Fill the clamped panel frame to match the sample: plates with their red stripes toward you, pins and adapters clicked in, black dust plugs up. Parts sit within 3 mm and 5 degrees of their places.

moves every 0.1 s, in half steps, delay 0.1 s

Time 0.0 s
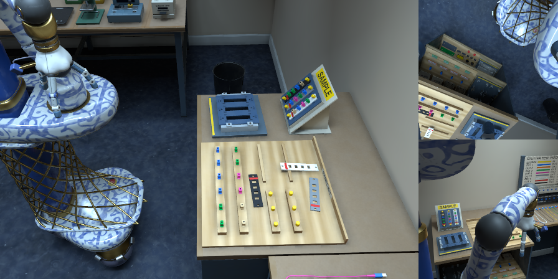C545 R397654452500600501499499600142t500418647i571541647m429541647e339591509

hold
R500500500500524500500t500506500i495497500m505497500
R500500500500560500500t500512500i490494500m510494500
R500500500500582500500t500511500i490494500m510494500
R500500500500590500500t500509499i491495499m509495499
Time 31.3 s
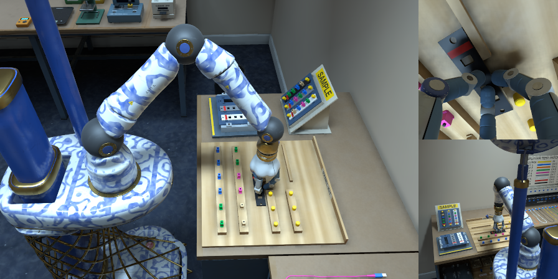C545 R538732428500600499552499415011t500487647i511506646m488507647e482613447

R498484499
R500494500
hold
hold
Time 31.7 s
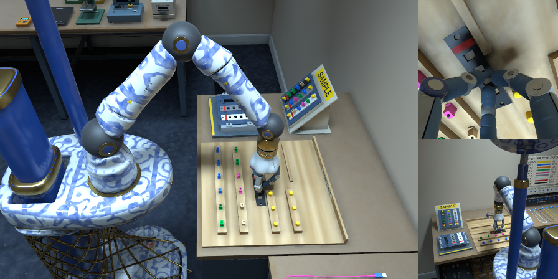C545 R538730429500600499552499415011t500487646i511506646m489507646e481612447

R501492498t500497500i503502500m497501500
R500484500t500491500i508505500m492504500
R500482500t500486500i512507500m488507500
R497484501t500485500i514508500m486508500
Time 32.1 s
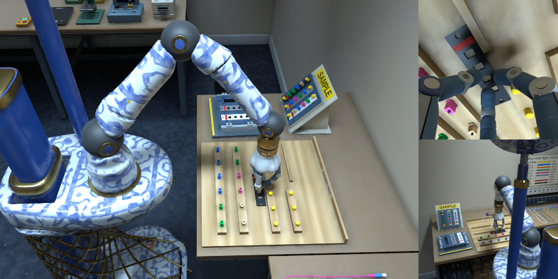C545 R538728428500600499552499415021t500481646i516509646m484509646e480611447

R494492500
R487502500500502500500
R483508500
R483508500
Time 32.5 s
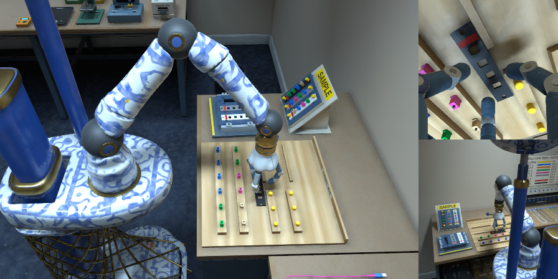C545 R536727428500600499551499414047t500468646i527516646m473516646e478610447

R492512499502502501500
R497518501
R500518500
R498518499
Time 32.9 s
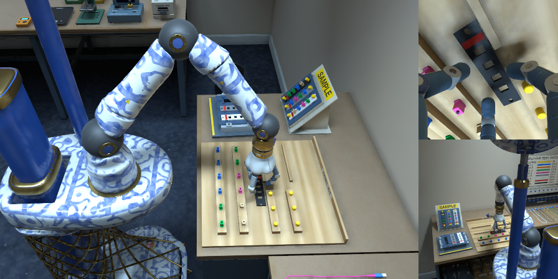C545 R535730429500600500551500414048t500468646i528516646m472516646e479611446

R498514499
R500510500e506506508
R500508500
R500508500
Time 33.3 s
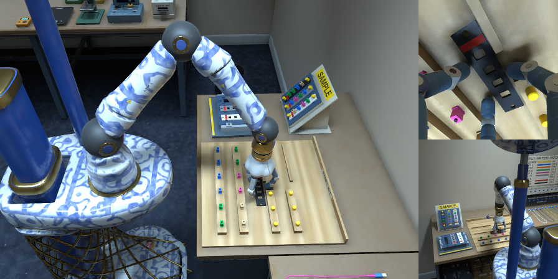C545 R534733429500600500551500414048t500468646i528516646m472516646e481612447

hold
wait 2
Rt500505500i496497500m504498500
Rt500511500i491495500m509495500
Rt500512500i490494500m510494500
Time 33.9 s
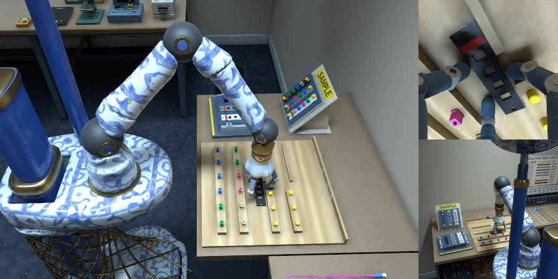C545 R534734429500600500551500414046t500469646i527515646m473516646e481612447

Rt500501500i498499500m501499500
Rt500501498i495497497m504498498
Rt500502497i494497496m505498497
Rt500505499i493496498
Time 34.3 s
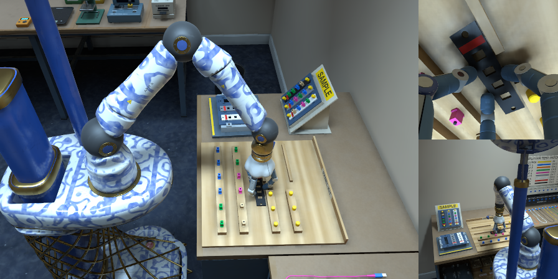C545 R534733429500600500551500414033t500477646i522512647m478511646e481612447

Rm506498499
Rm505499499
Ri493496498
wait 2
R500498500
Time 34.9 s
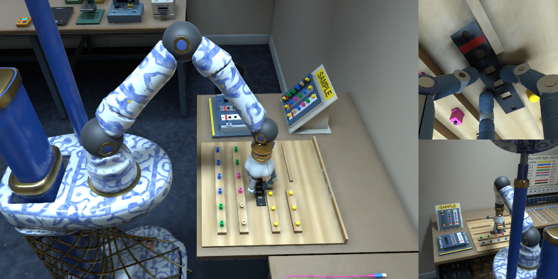C545 R534733429500600500551500414028t500479646i521512646m481508645e481612447

R500488500
R501472498
R499456508500494500500
R498444523498482499500
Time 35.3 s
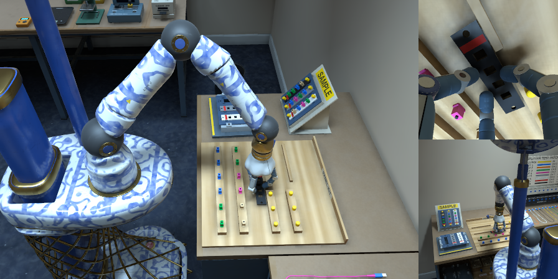C545 R534730428500600500551500414028t500479646i521512647m481508645e479611447

R495448543498470499500
R492462565500464500500
R491476580499464502500
R493486587499464502500
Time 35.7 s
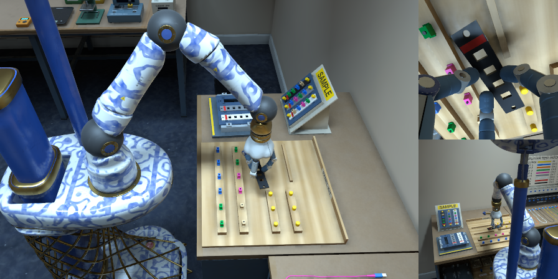C545 R533720438501600500567499426027t500480646i521512647m481508645e472605449

R490496588501464503500
R491500586502464501500t500501500i495497498m502502500
R491500586500464500500
R491500586500462500500t500501499
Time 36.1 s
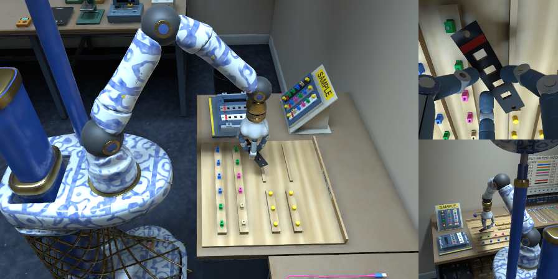C545 R531718459500600500587500450027t500480646i521512647m481508645e467605456

R493500587502462501500
R491500586502464501500
R491498586500464500500
R491498586501462498500
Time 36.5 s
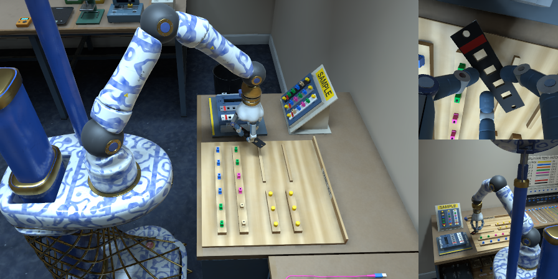C545 R529718476500600500596500473028t500480645i521512647m481509645e467606460

R491500586503464499500e495518532
R491500586502464501500
R491500586500464500500
R491500584500464500500
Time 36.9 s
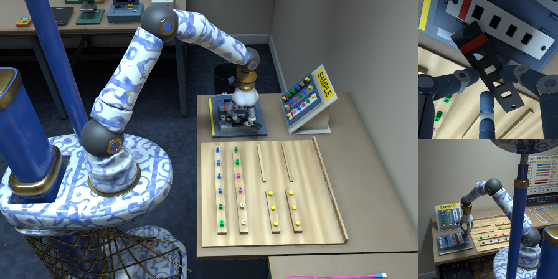C545 R527718498500600500600500505028t500480645i521512647m481509645e466612469

R491500586502464501500
R491500586503462499500
R490502581501464498500m502501499
R492504576500468500500
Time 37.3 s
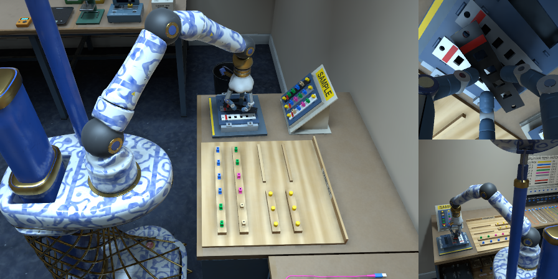C545 R525718514500600500595500530028t500480645i521512647m481509645e467616473

R494506566502472501500
R494508553503476499500
R495512537501484498500i494496497m503500499
R498516518500492500500i495497498m502501500
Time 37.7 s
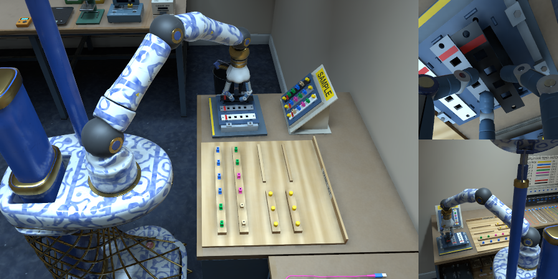C545 R524720529500600500586500550028t500480645i521512647m481509645e468624479

R500514506502496501500
hold
hold
hold
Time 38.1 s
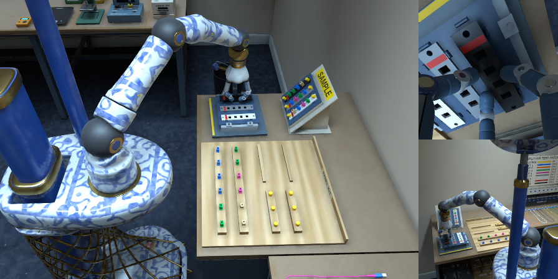C545 R523722531500600500584500554028t500479645i521512647m481509645e469626481

R498506499
R496512499
R496512499
R498510499
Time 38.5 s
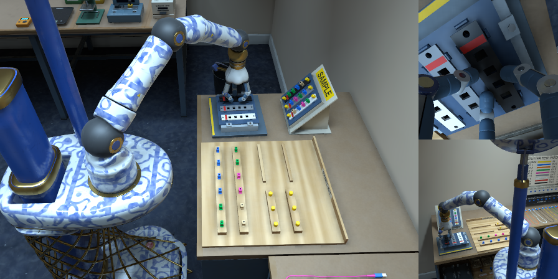C545 R523724531500600500584500554028t500479645i521512647m481509645e469626481

hold
hold
Ri495497498
Rt500499500i497498499m500502500
Rt500494501i502501500m495505501
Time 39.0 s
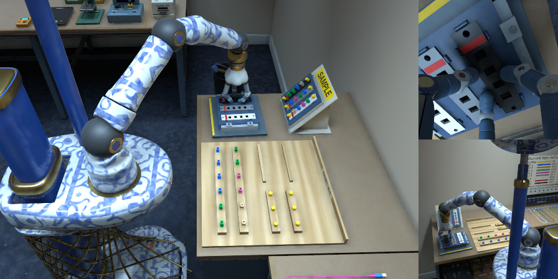C545 R523725531500600500584500554028t500479645i521512646m481508645e469627481

Rt500490501i506503500m492507501
hold
Ri507504501
Ri503502500
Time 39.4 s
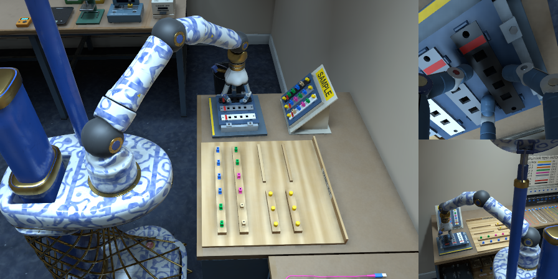C545 R523725531500600500584500554042t500471646i524514646m475514646e469627481

Ri501501500
hold
hold
R501482498t500505500i496497500m504498500
R502466494t500510500i491495500m509495500
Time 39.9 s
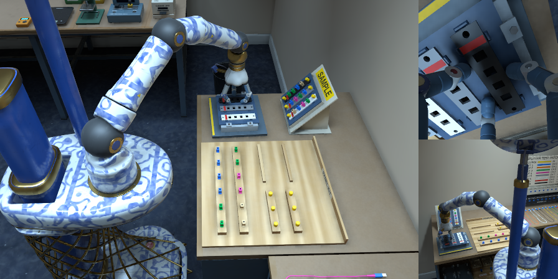C545 R523725531500600500584500554046t500469646i527516646m473515646e469627481

R507464469500504500500t500505498i494496498m506496498
R511474440500510500500t500501500i499500500m501500500
R515482416500514500500t500502500i497499500m503499500
R518490402498514499500t500505499i494496498m506496498
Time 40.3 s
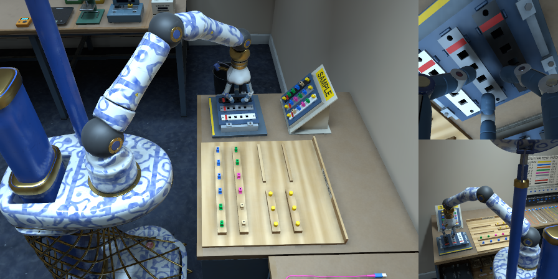C545 R525718522500600501587499549033t500476646i521512646m479512646e468621477

R520496397497514501500t500513495i483490492m517490492
R521498395499514502500t500501501i499499501m501499501
R521498395499516502500t500503499i496498499m504498499e503474463
R521498395498516499500t500495503i507504504m492505504
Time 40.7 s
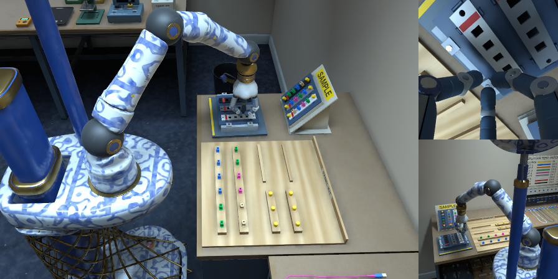C545 R530717496500600500593500538016t500482645i513508644m487507644e469611464

R520500397498514499500
R521500395499514502500t500496502
R521500395499516502500
R521498395498516499500i501501501m499500501
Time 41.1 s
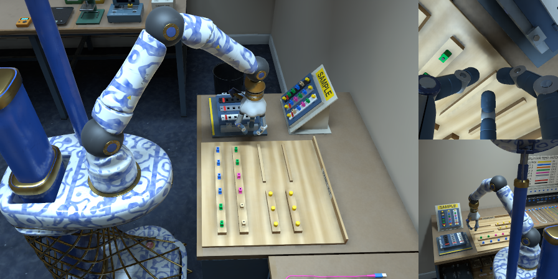C545 R534717476500600500596500528025t500479646i517510646m482510646e470607457

R521500395498514499500
R521500395500514500500
R521498395500516500500
R518500396497516501500
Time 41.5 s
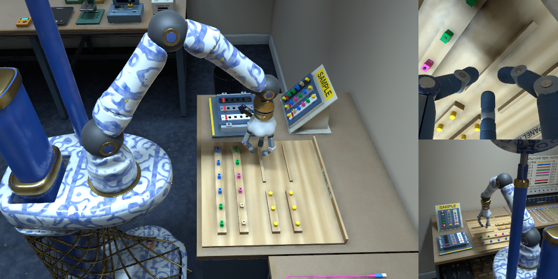C545 R538717453500600501599500517026t500479647i518511647m481510647e473605448

R519502400497514501500
R518504407500514500500
R515506416500512500500
R515510429498510499500
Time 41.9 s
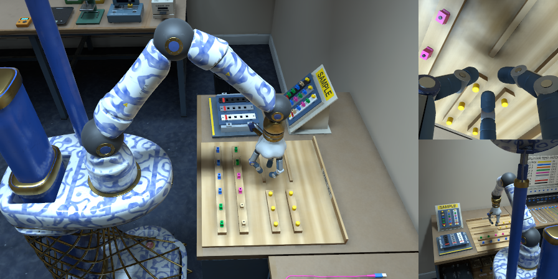C545 R542718429500600500600500505026t500479647i518511647m481510647e478607438

R511518446498508499500
R507524462500506500500e517516493
R503524480501504498500
R502520494
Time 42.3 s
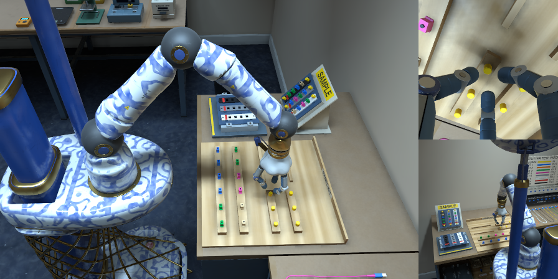C545 R544723420500600500600500500026t500479647i518511647m481510647e482610435

R500510500
R500504500
hold
hold
R499512502
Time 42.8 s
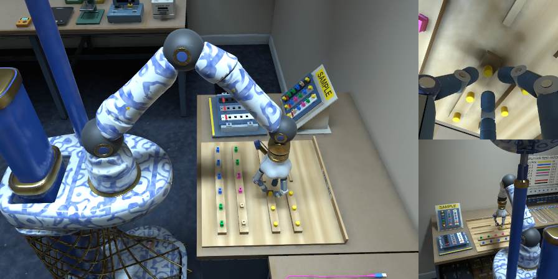C545 R544724420500600500600500500026t500479647i518511647m481510647e482611435

R499526502
R499526502
R500518500
R498510499
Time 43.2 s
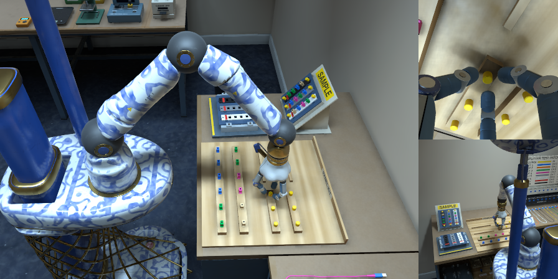C545 R544729421500600500600500500026t500479647i518511647m481510647e485613435

R500504500
R500500500
hold
Rt500503500i497498500m503499500
Rt500505500i496497500m505498500
Rt500505500i495497500m505498500
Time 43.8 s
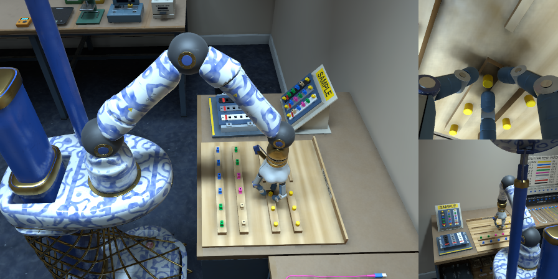C545 R544730421500600500600500500025t500479647i518510647m482510647e485613435

Rt500505500i495497500m505497500
Rt500505500i495497500m505497500
Rt500505500i495497500m505497500
Rt500505500i495497500m505497500
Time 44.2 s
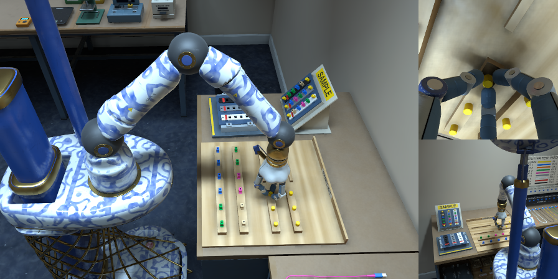C545 R544730421500600500600500500012t500486647i512507647m488507647e485613435

Rt500503499i496498498m504497498
Rt500507496i490495494m509494494
R500500500t500511493i485492490m515491490
Rt500512493i485491490m515491490
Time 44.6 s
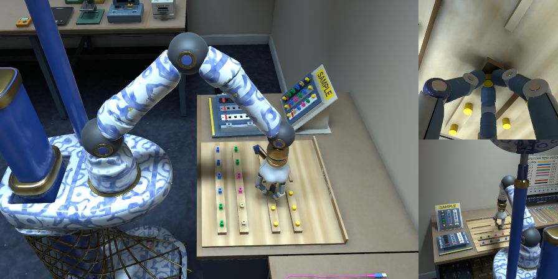C545 R544730421500600500600500500008t500488647i510506647m489506647e485613435

hold
Rt500511494
Ri486492491
hold
hold
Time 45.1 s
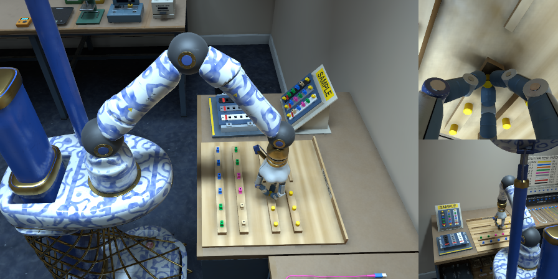C545 R544730421500600500600500500007t500488646i510505646m490506647e485613435

R500482500
R499462504
R498448518
R499442538
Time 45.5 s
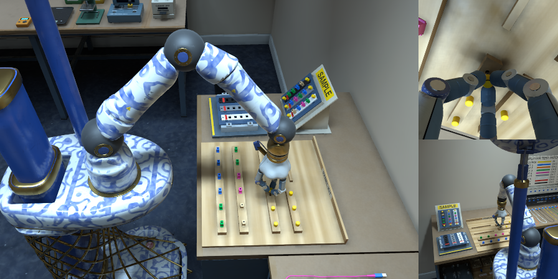C545 R544724421501600500600499500007t500488646i509505646m490506647e483611435

R497452569
R494468594
R495484604499502502500
R494494606
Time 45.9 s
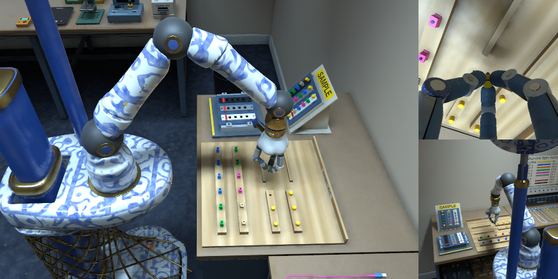C545 R543715441500600500600500499007t500488646i509505646m490506647e476607444

R493498608
R493500610
R495500609
R493500608
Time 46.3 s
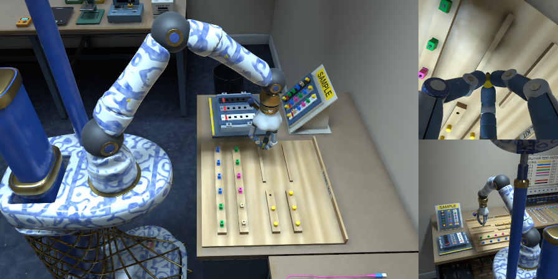C545 R542715462500600499600500499007t500488646i509505646m490506647e474608451

R493500608e493520550
R493500608e493524550
R493502608e496526547
R494500606e497530545
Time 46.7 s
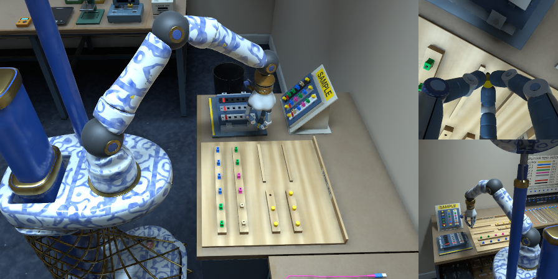C545 R540715489499600499600501499007t500488646i509505646m490506647e473614465

R493500608
R493500608
R495500604
R495502598
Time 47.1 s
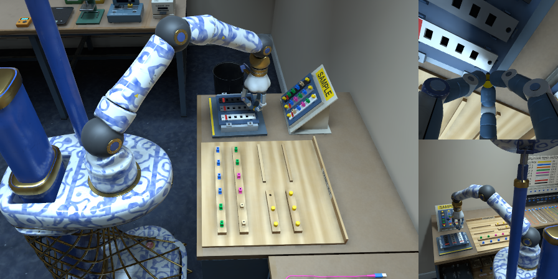C545 R539715513499600499600501499007t500488646i509505646m490506647e473624475

R494502587
R494502576
R497504561
R498508548
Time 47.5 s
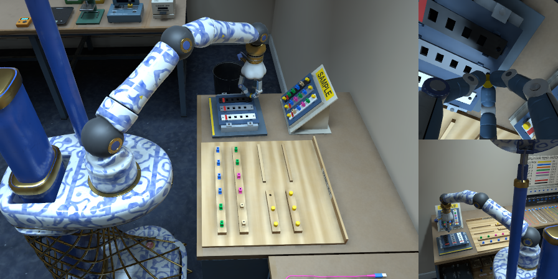C545 R538715528499600499600501499007t500488646i509505646m490506647e475633481

R498514529
R499516510
R499510502
hold
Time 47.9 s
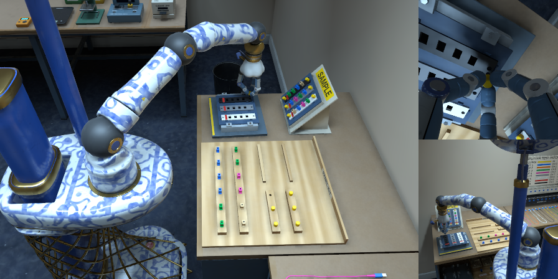C545 R538718534499600499600501499007t500488646i509505646m490506647e476639484

hold
R501500498501500498500
hold
hold
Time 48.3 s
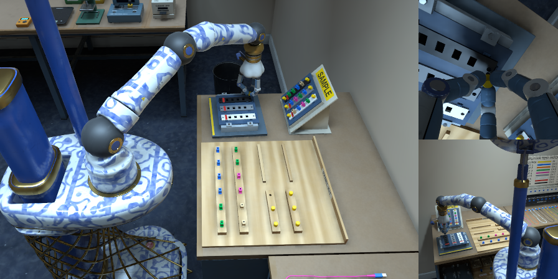C545 R538718534500600500600500499007t500488646i509505646m490506647e476639484

R501504503t500512493i485491490m515490489
R501510503t500513493i484491489m516489489
R502512501
R500508500
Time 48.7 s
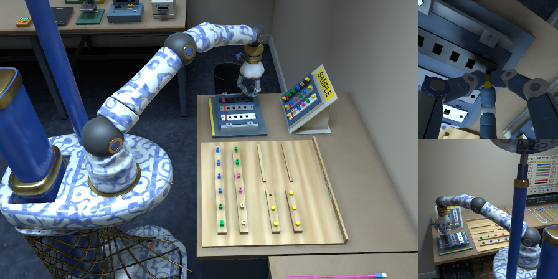C545 R538720534500600500600500499007t500488646i509505646m490505646e476640484

R500508500
R500510500
R500512500
R500514500
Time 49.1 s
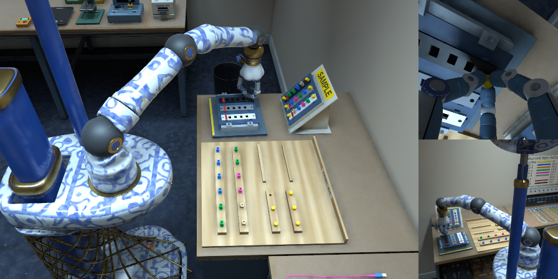C545 R538722534500600500600500499007t500488646i509505646m490505646e476641484

R500514500
R500514500
R498514499
R500516500
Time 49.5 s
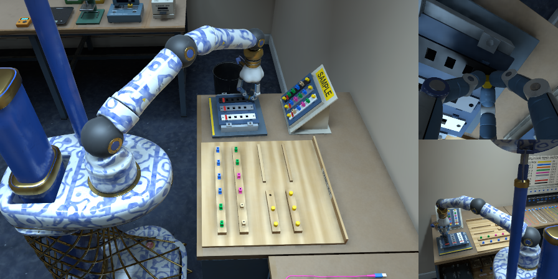C545 R538724534501600500600499499006t500488646i509505646m490505646e477642484

R500516500
hold
hold
R501502498t500512494i486491491m516490490
R501492498
